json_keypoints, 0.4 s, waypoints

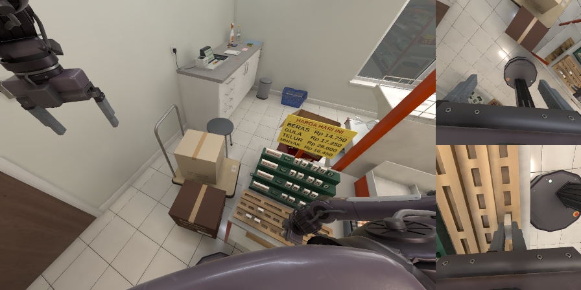R 196 -358 70, 0 0 -100, -76 65 0, 11. L 475 227 596, 0 0 -100, 0 -100 0, 110. Base. Head -14 48. Camera 132 -20 829, 65 -16 -74, -24 -97 0
{"right": {"points": [195.8, -358.0, 190.1, 207.5, -367.9, 70.1, 184.1, -347.9, 70.1]}, "left": {"points": [475.4, 226.5, 715.9, 475.0, 161.6, 595.8, 475.0, 291.6, 595.9]}, "base": [0.0, 0.0, 0.000], "head": [-0.239, 0.836]}

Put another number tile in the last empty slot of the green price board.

{"right": {"points": [216.9, -408.3, 250.3, 224.5, -414.7, 130.3, 209.3, -401.6, 130.3]}, "left": {"points": [474.5, 227.2, 716.1, 474.3, 162.2, 596.1, 474.2, 292.2, 596.0]}}
